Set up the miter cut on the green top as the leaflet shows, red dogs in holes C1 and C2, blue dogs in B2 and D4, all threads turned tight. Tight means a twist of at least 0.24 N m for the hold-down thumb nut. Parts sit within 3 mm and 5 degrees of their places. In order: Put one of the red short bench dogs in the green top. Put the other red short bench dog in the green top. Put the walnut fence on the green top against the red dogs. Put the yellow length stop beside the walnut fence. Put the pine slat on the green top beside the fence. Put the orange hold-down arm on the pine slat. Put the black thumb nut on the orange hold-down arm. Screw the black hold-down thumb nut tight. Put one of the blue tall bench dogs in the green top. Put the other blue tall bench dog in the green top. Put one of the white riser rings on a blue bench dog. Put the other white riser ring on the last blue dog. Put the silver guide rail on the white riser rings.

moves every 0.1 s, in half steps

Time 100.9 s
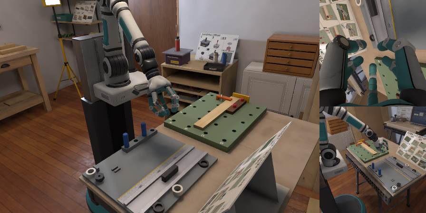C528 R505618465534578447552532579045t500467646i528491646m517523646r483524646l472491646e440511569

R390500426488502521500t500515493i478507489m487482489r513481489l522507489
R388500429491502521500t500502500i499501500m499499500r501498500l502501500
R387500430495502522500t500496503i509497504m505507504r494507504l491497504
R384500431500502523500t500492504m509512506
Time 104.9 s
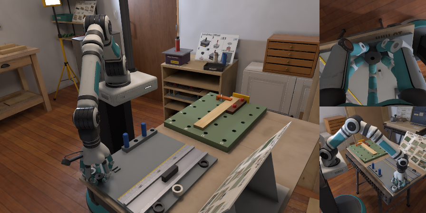C528 R437661423500600500533500594037t500474646i525492647m516522647r484521647l475492647e437540507

Rt500504500i495502500m497496500r504495500l505502500
Rt500499500i499500499m497496500r501499499l501500499
Rt500510495i485505492m491488493r510486491l515505492
Rt500521488i471509481m483477482r518475480l529509481
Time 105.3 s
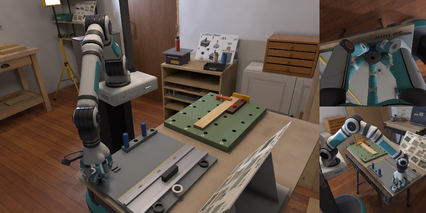C528 R437661423500600500533500594031t500475647i523492647m514519647r486518647l477492647e437540507

Rt500529481i462513470m477469470r524468469l538513470
R500496503t500528482i463513471m478470472r523469471l537512471
R500494503i464513472m479471473l537511472
R500490503r522469472l536510473
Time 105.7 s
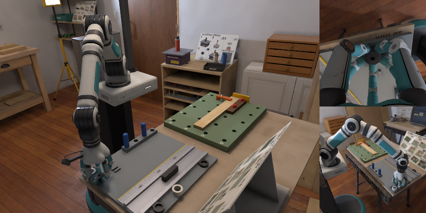C528 R437660423500600500533500594028t500477646i521492646m513518646r488517646l479494646e437540507

R499484502
R499480502
R500480503
R500482503l537509473
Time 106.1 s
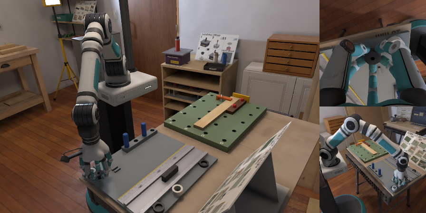C528 R437657423500600500533500594028t500477646i521492646m513518646r488517646l479494646e437538509

R500486503
hold
hold
hold
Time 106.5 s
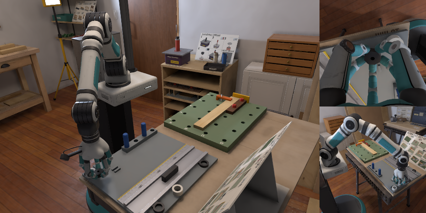C528 R437656423500600500533500594028t500477646i521492646m512518646r487517646l479494646e438538509

R514496511500498500500i465514472m480470473r522469472
R534494522497496500500
R552492534490492500500
R568492544486488499500
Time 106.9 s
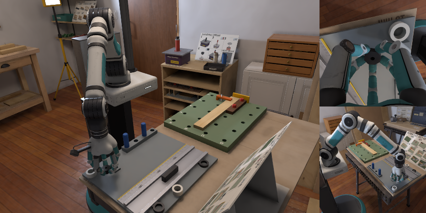C528 R444655427500600497530503595028t500477646i521492646m512518646r487517646l479493646e440534513

R584488554477484497500
R597488562468482495500
R603486569464478494500m481470473r521469472l537508472
R606488572463476491500
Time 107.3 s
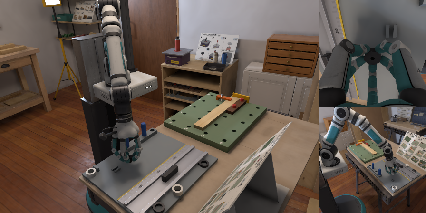C528 R465653439505597476517523596028t500477646i521492646m512518646r487517646l479493646e447523529

R606488572467474489500
R605488571475472490500
R604488572487470494500
R605488573496470499500
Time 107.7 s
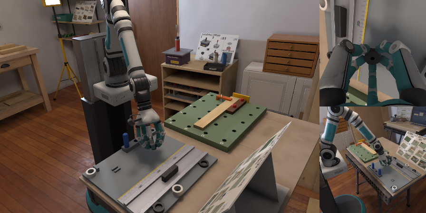C528 R491650456518590460496541591028t500477646i521492646m512518645r487517646l479493646e451518542

R604486575500470500500
R603486577501468498500
R600486580500466500500
R598488583502466501500
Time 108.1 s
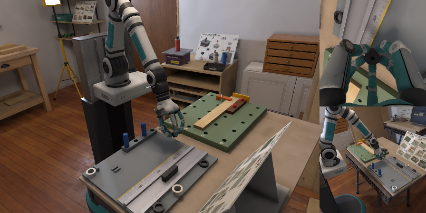C528 R513647474526590465474542587028t500477646i521492646m512518645r487517646l479493646e455516549

R596486584502466501500
R595486586500466500500
R593486589500466500500
R589486591500466500500m482469474
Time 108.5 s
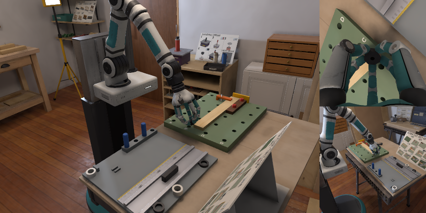C528 R534645493533590471453542578028t500477646i521492646m512518645r487517646l479493646e458515555

R585486596500466500500
R581486598500466500500
R578486601500466500500
R574486603500466500500
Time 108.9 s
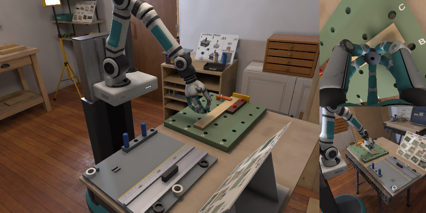C528 R552642515539590479435543563028t500477646i521492646m513518645r487517646l479493646e461515560

R572486606502468501500
R568486608503470505500
R568486608506472515500
R569486609507472526500
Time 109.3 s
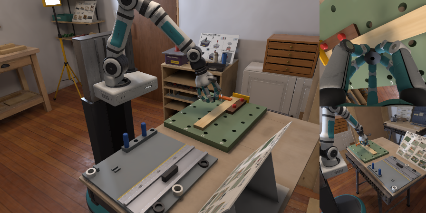C528 R565640535537592488422538550028t500477646i521492646m513518645r487517646l479493646e467516564

R569486609508474535500
R569486609509476537500
R566486604507478536500
R558490594505480532500
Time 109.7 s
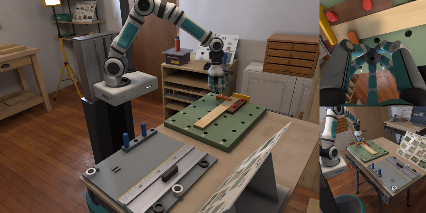C528 R581637562510599497406510534028t500477646i521492646m513518645r487517646l479493646e484524569

R546506577503486522500
R534520557501490511500m483469473r522470473l537508472
R516528531501492506500
R504528511
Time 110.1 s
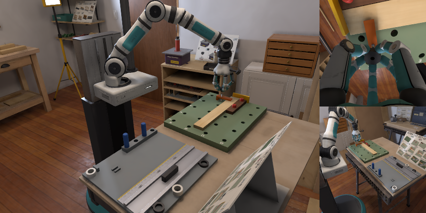C528 R587641572501600498404501527028t500477646i521492646m513517645r487517646l479493646e495532573

R499518502
hold
hold
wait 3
R494498498t500528482i465515473m482469474r521470474l537507473
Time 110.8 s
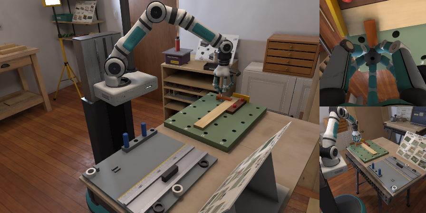C528 R588644573501600498404501527028t500477646i521492646m513517645r488517646l479493646e496533573

hold
hold
hold
R497502498
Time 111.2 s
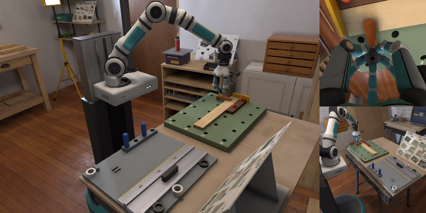C528 R587644572501600498404501527028t500477646i521492646m513517645r487517646l479493646e496533573

R498506496501500498500
R498510496
R497510498
R497508500
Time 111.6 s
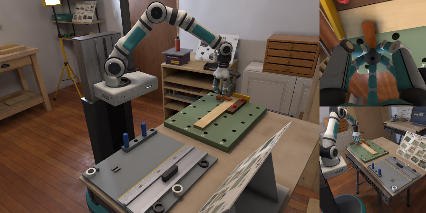C528 R587647572501600499404502527028t500477646i521492646m513517645r487517646l479493646e497534572

R497504500
R497506500
R497504500
R497502500
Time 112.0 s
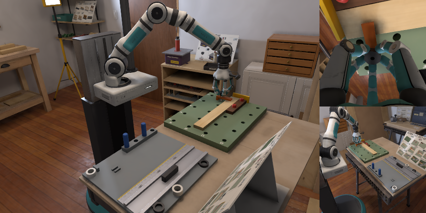C528 R587648572501600499404502527028t500477646i521492646m513517645r487517646l479493646e498534572

hold
hold
R496498499500526500500
R496498499500556500500
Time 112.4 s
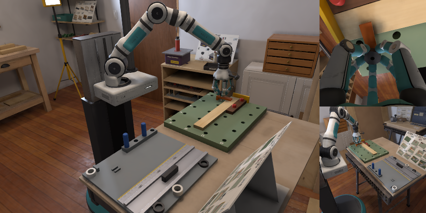C528 R587648572501600499408502539028t500477646i521492646m513517645r487517646l479493646e498534573

R496498499500580500500i465515472m483469474r520470474l538506472
R496498499500594500500
R493498499500600500500
R493498499500602500500
